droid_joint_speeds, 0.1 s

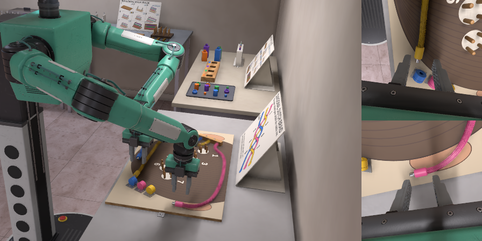R joints 92 36 -123 90 -88 58 -33, 613 -237 72, -1 0 -100, 100 -7 -1, 38. L joints 79 5 -110 103 73 -73 5, 415 -81 75, 1 0 -100, 99 -13 1, 38. Torso joints 733. Base. Camera 783 -1389 882, -14 89 -42, 98 18 5

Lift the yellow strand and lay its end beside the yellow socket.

[0.00, 0.00, 0.00, 0.00, 0.00, 0.00, 0.00, 0.66, -0.16, -0.05, -0.10, -0.14, -0.15, 0.09, -0.02, 0.66, 0.001, 0.000, 0.000, 0.00]
